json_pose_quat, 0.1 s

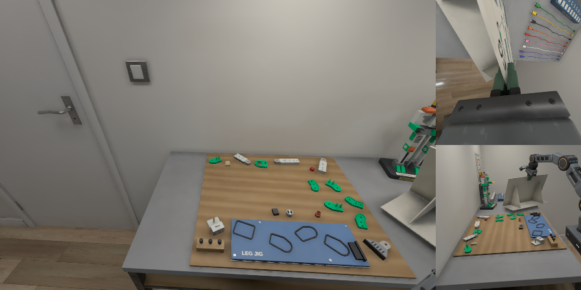R 375 -544 265, 24 -44 -87, 42 -76 50, 3. Base. Camera 28 172 622, 82 6 -57, 7 -100 0
{"arm": {"position": [0.375, -0.544, 0.265], "rotation": [0.250, 0.935, 0.243, 0.066], "gripper": 0.003}, "base": [0.000, 0.000, 0.000]}

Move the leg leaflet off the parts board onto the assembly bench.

{"arm": {"position": [0.376, -0.542, 0.249], "rotation": [0.251, 0.935, 0.243, 0.066], "gripper": 0.000}}
